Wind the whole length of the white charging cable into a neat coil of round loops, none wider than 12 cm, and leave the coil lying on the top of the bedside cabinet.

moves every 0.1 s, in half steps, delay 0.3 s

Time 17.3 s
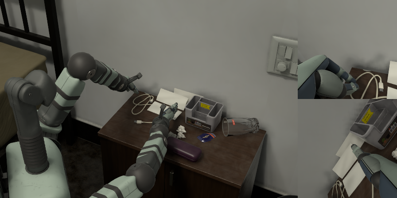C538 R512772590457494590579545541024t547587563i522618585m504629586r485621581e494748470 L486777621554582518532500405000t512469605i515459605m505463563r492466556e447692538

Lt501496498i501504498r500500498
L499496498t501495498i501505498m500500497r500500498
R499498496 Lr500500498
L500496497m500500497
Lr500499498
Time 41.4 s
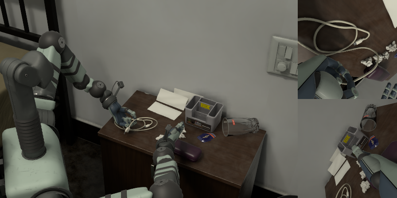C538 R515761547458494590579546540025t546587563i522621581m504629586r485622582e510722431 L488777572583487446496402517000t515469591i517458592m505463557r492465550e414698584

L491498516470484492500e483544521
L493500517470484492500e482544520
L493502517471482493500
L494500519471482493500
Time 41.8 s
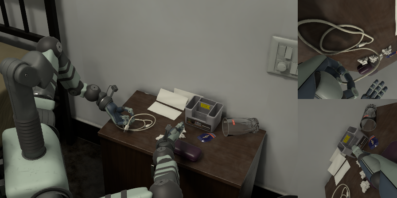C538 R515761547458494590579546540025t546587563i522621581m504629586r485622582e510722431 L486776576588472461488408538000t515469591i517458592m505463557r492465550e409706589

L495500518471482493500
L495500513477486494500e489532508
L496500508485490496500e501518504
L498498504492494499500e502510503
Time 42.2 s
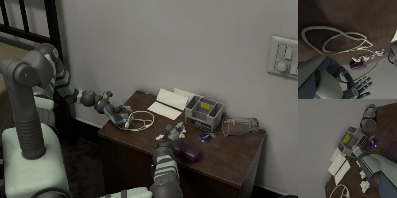C538 R515761547458494590579546540025t546587563i522621581m504629586r485622582e511722431 L485777581590460484476422558000t515469591i517458592m505463557r492465550e403718593

hold
hold
hold
L498500501503496500500
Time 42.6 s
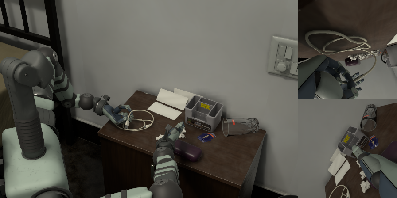C538 R515761547458494590579546540025t546587563i522621581m504629586r485622582e510722431 L484777583590457491471427562000t515469591i517458592m505463557r492465550e403720594

L495500503504490502500
L492498506506484505500
L490498510509476509500
L489500512510470510500
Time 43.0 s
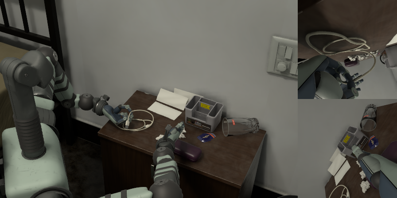C538 R515761547458494590579546540025t546587563i522621581m504629586r485622582e511722431 L484777584590458493470426561000t515469591i517458592m505463557r492465550e403720594

L488502514510468510500
L488502514511468509500
L488502514511468509500
L488502514510468510500
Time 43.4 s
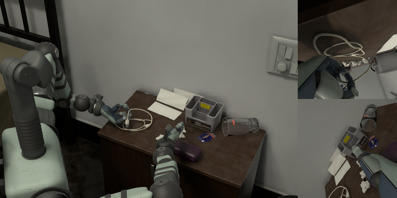C538 R515761547458494590579546540025t546587563i522621581m504629586r485622582e511722431 L482778587593465511464420548000t515469591i517458592m505463557r492465550e405713592

L489502512511470512500
L491502511513476515500
L494502509514482520500
L497502507516490526500e546454475
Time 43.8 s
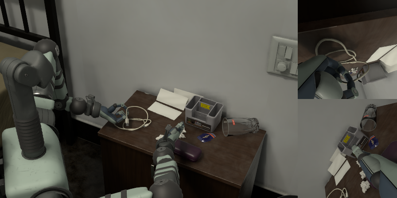C538 R515761547458494590579546540025t546587563i522621581m504629586r485622582e511722431 L479779591591470530461413532000t515469591i517458592m505463557r492465550e406709590

L501504504515496529500e570446464
L501504502516498530500
L500504503515498531500
L501504504515498531500
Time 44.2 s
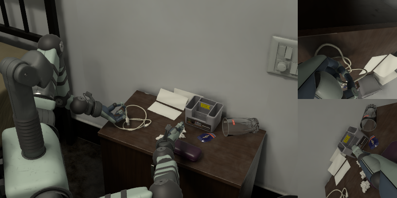C538 R515761547458494590579546540025t546587563i522621581m504629586r485622582e511722431 L478780593592481535473406520000t515469591i517458592m505463557r492465550e411703587

L501504504516500533500
L502504503516500533500
L501504502516498530500
L501504502517498532500
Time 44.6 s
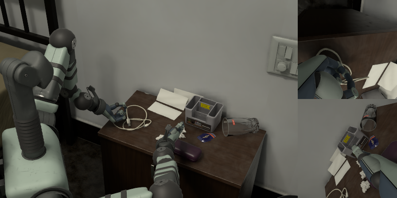C538 R515761547458494590579546540025t546587563i522621581m504629586r485622582e510722431 L479782594594499535496400508000t515469591i517458592m505463557r492465550e426691576

L501504504516498533500
L502504503516500533500
L502506503515500531500e557500421
L501506504516498530500
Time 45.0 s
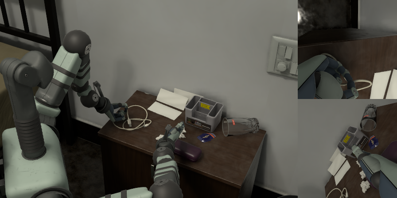C538 R515761547458494590579546540025t546587563i522621581m504629586r485622582e510722431 L479783595591517537520402495000t515469591i517458592m505463557r492465550e441684560

L501504504517498532500
L502504503516500533500
L501504502515500531500
L500504500515502531500e526518450
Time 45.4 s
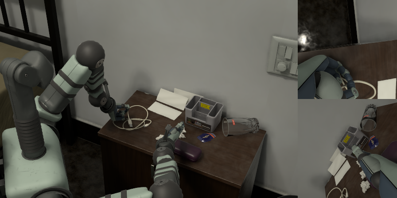C538 R515761547458494590579546540025t546587563i522621581m504629586r485622582e510722431 L479785597585534541543411484000t515469591i517458592m505463557r492465550e454684542

L496506498512506531500e513508469
L491506494509510530500e502502486
L490506492507514531500e500498493
L489504491507516531500e499498496
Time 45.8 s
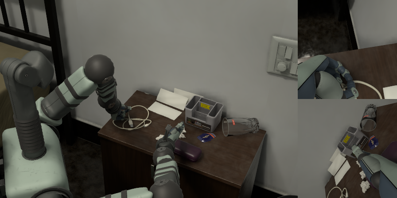C538 R515761547458494590579546540025t546587563i522621581m504629586r485622582e510722431 L479787597574550544565428473000t515469591i517458592m505463557r492465550e462688527

L489506491507516531500e500500497
L489506491505516531500e500502497
L490506492505516531500e503504498
L489506491506516530500e503504498
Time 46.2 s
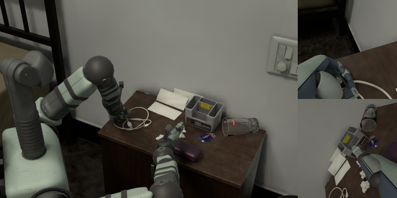C538 R515761547458494590579546540025t546587563i522621581m504629586r485622582e510722431 L477789595565565539576447462000t515469591i517458592m505463557r492465550e462688525

L489506491506514530500e506506498
L489506491507514531500e509508499
L490506490507516531500e510510500
L491506491505514528500e508510501
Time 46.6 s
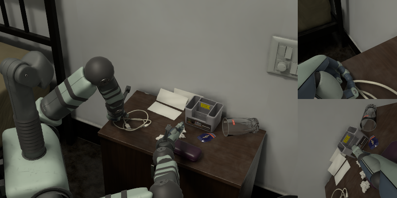C538 R515761547458494590579546540025t546587563i522621581m504629586r485622582e510722431 L474791594554576535581465452000t515469591i517458592m505463557r492465550e462688525

L491506491503512525500e508510501
L493506493504510519500e508510504
L495502496504506512500e506506505
hold
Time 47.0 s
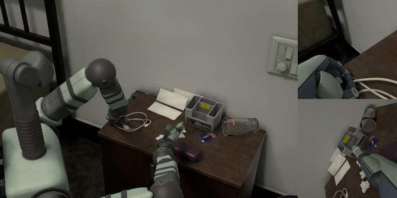C538 R515761547458494590579546540025t546587563i522621581m504629586r485622582e510722431 L472793592539585534580486442000t515469591i517458592m505463557r492465550e463689525

hold
L499500498500500500500
hold
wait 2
Lt500498498i500502498r500500501
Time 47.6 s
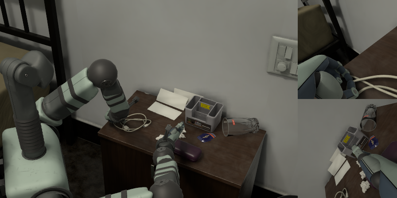C538 R515761547458494590579546540025t546587563i522621581m504629586r485622582e511722431 L471794591534588534579493439000t515469591i517458592m505463557r492465550e464691526

Lt499502499i499495499m500500502r500500503
Lt499506500i498489500m500500504r500501504
Lt499508501i498487501m500500505r500501504
Lm500500503
Lt500503500
hold
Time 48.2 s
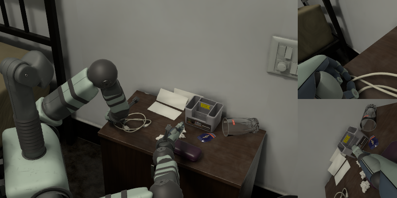C538 R515761547458494590579546540025t546587563i522621581m504629586r485622582e510722431 L471794591534588534579493439002t515472590i515451591m505464560r492466554e464691525

hold
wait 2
L500490500t500501500e493494507
L500482500500502500500i500499499e487486509
L497476500498506501500
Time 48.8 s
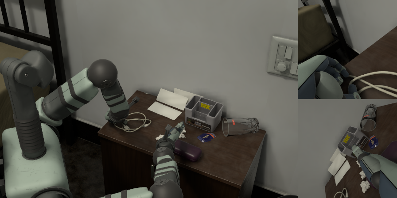C538 R515761547458494590579546540025t546587563i522621581m504629586r485622582e510722431 L471794591534588534579493439010t514477591i515444592m505464562r492466555e464691525

L496472501500510503500
R498500501 L495476503501518504500
R495500503 L495486506500526507500
R487502516500498500500 L493492507499532508500i500501500
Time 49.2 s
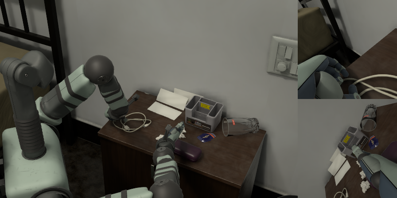C538 R515761547458494590579546540025t546587563i522621581m504629586r485622582e510722431 L471790591534588532577493437011t514477591i515444591m505464562r492466555e462688526

R477504530500494500500 L493492507499532508500t500499500
R464506547500492500500 L493494507500532507500t500497499i500502499
R457508557500492500500 L495494506500532507500t500499500i500501500
R456512563500492500500 L493492507499534508500t500498500i500501500
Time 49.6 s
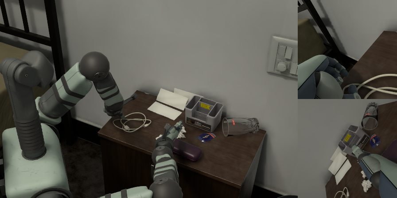C538 R512761551456494589578546542025t546587563i522621581m504629586r485622582e510723434 L470787592535591524561497421011t514477591i515444591m505464562r492466555e458684527

R461514559500494500500 L493492507499534508500t500500501i500500501
R466518556500494500500 L495494506497532507500t500499500i500501500
R471518552500494500500 L495492506499532506500t500501500i500501500
R474518550500494500500 L493494505499532506500t500501500
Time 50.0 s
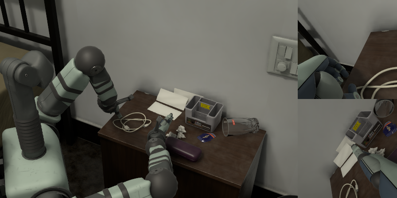C538 R504764563451494587576546546025t546587563i522621581m504629586r485622582e508726444 L468786594534593515542500409009t515476590i515445591m505464562r492466555e455682530

R476516546500494500500 L491496501500532503500t500501500
R482514534500496500500 L490498500499534498500t500499500
R488508521500498500500 L489500498498534494500
R494502509 L491500497499534491500t500498499i500502499
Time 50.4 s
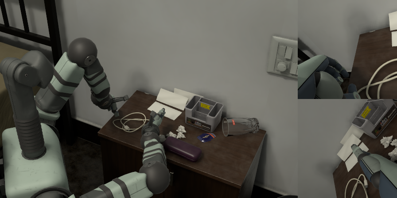C538 R497768576446494584573546550025t546587563i522621581m504629586r485622582e502732458 L467785595532594505516500401009t514476591i515445591m505464562r492466555e446677539

L489500495499532491500t500499500i500501500
L489502495497532492500t500499499i500502499e421504565
L491502497499534491500t500500501i500500501e430510554
L489500498499534491500t500499500i500501500e437516549
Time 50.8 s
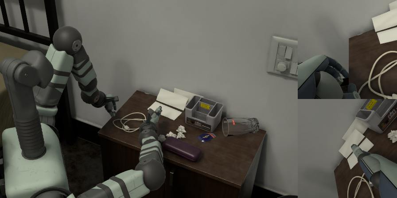C538 R496770579445494583572546551025t546587563i522621581m504629586r485622582e501734461 L465786594537593496493498400007t515475590i515446591m505464562r492466555e435675550

L489500498500532493500t500498499i500502499m500500498r500500498e445518543
R499498498502498499500 L491500497500534493500t500500499i500501500m500500501r500500501e455520541
L489502495499534491500t500498499i500502499m500500499r500500499e468522535
R499500498500500500500 L491502497499532491500t500501501i500500501m500500501r500500501e480524531
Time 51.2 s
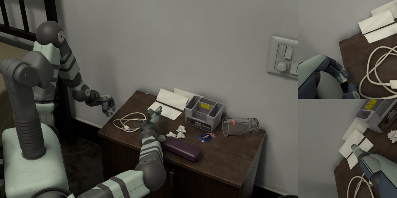C538 R496770579445494584573547551025t546587563i522621581m504629586r485622582e501734461 L463786593540590485469497405006t515474591i515447591m505464562r492466555e419677562

L492502496499530491500t500499500i500501500e489522527
L492500496500524493500t500501501i500499501e499516520
L493500497499516496500e504512512
hold
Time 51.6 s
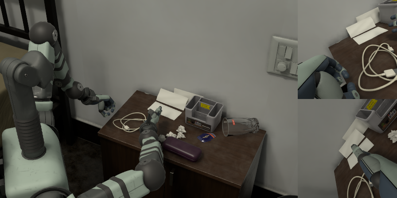C538 R496770579445494583572546551025t546587563i522621581m504629586r485622582e501734461 L461787592541588474447499415005t515473590i515448591m505464561r492466555e412681569

L499498498500502500500
hold
hold
hold
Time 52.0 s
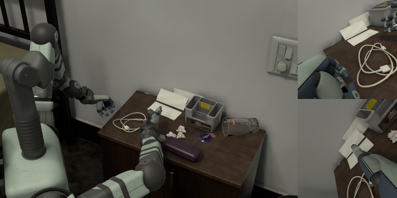C538 R496770579445494583572546551025t546587563i522621581m504629586r485622582e501734461 L460787592540586469439500421006t515474591i515447592m505464562r492466555e411684572

hold
hold
hold
hold
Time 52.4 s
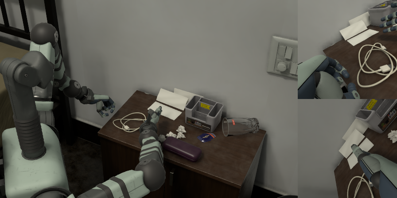C538 R496770579445494583572546551025t546587563i522621581m504629586r485622582e501734461 L460787592540586469439500421006t515474591i515447592m505464562r492466555e411684572

hold
hold
hold
hold
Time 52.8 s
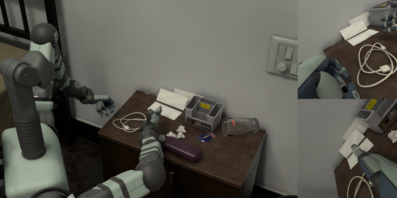C538 R496770579445494583572546551025t546587563i522621581m504629586r485622582e501734461 L460787592540586469439500421006t515474591i515447592m505464562r492466555e411684572

done
